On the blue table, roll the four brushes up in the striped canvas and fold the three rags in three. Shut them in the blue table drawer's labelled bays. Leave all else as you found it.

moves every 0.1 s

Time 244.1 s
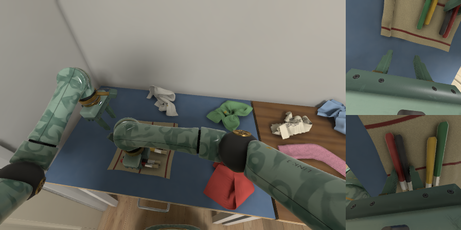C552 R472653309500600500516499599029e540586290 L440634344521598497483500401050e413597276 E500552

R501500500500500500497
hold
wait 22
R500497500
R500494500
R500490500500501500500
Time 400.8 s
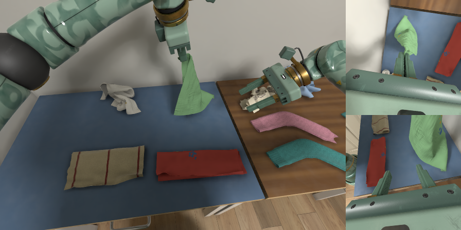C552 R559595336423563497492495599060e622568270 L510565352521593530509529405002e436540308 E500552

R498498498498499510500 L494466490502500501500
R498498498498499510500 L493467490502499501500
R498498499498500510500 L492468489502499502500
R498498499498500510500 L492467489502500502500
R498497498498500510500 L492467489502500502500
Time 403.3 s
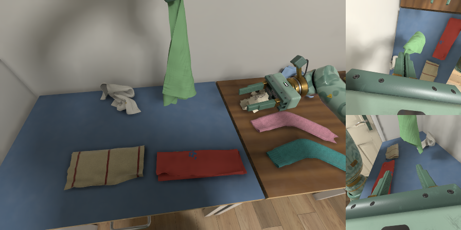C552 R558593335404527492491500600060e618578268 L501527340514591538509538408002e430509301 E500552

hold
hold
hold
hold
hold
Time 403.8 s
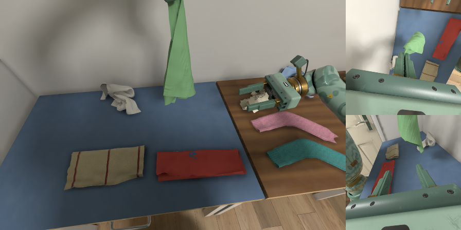C552 R558593335404527492491500600060e618578268 L501527340514591538509538408002e430509301 E500552

hold
hold
hold
hold
hold
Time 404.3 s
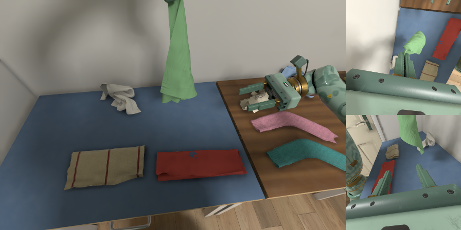C552 R558593335404527492491500600060e618578268 L501527340514591538509538408002e430509301 E500552

hold
hold
hold
hold
hold
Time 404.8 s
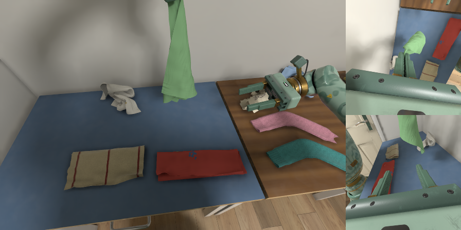C552 R558593335404527492491500600060e618578268 L501527340514591538509538408002e430509301 E500552

hold
hold
hold
hold
hold
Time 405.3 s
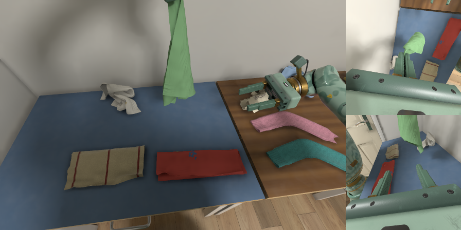C552 R558593335404527492491500600060e618578268 L501527340514591538509538408002e430509301 E500552

hold
hold
hold
hold
hold
hold
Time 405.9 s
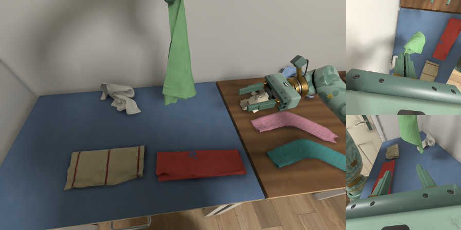C552 R558593335404527492491500600060e618578268 L501527340514591538509538408002e430509301 E500552

hold
hold
hold
hold
hold
hold
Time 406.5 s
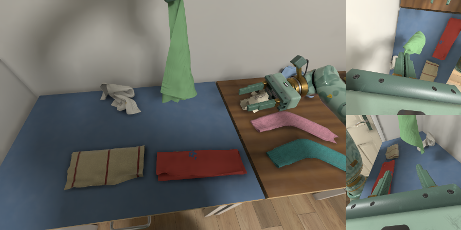C552 R558593335404527492491500600060e618578268 L501527340514591538509538408002e430509301 E500552

L500499499499497499500
L500499499498495497500e500503501
L500499499497492495500
L500500499497490493500
L500500498497489492500
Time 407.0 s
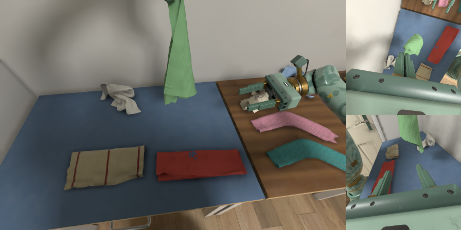C552 R557592335404527492491500600060e618578268 L501527340516592537521533408002e430509301 E500552

L500500498496489492500
L499499499496489493500
L500499499496489493500
L500500498496489493500
L500500498496489493500
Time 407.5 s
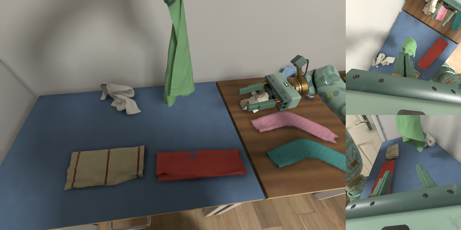C552 R558592335404527492491500600060e618578268 L501527339522592534544522413002e427509300 E500552

L500499499496489492500
L500499499496489492500
L500500499496489493500
L500499498496489493500
L500499499496488492500
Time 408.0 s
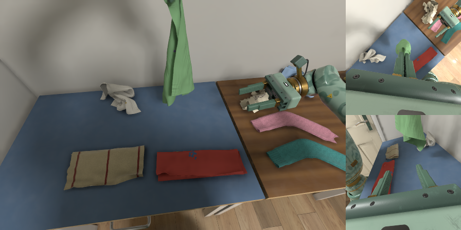C552 R557592335404527492491500600060e618578268 L502527339528590532565507424002e424508300 E500552

L500499499496488492500
L500500499496489493500
L500499499496489493500
L500499499496489493500
L500499499496489492500
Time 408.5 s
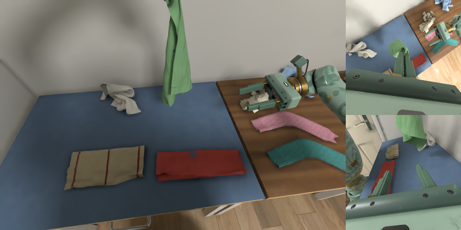C552 R558592335404527492491500600060e618578268 L502527339533589532580492440002e421508299 E500552

L500499499496489492500
L500499499496489493500
L500499499496489493500
L500499499496489493500
L499499500496489493500
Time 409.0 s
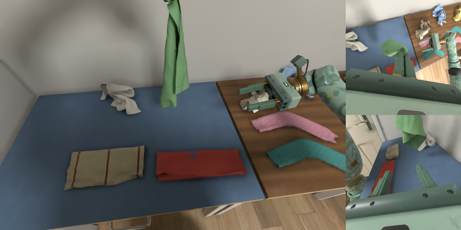C552 R558592335404527492491500600060e618578268 L502527339539586533588476459002e418509298 E500552

L499499500496489493500
L500500499494490493500
L500500498493490494500
L500500498492490494500
L500499498491491494500
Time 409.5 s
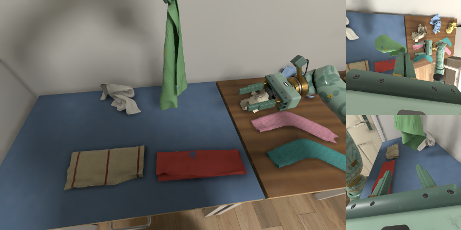C552 R558592335404527492491500600060e618578268 L502527339543585530590462480002e416508297 E500552

L500499499491491495500
L500500499491491495500
L500500498491491494500
L499500498491491494500
L499499499492491494500
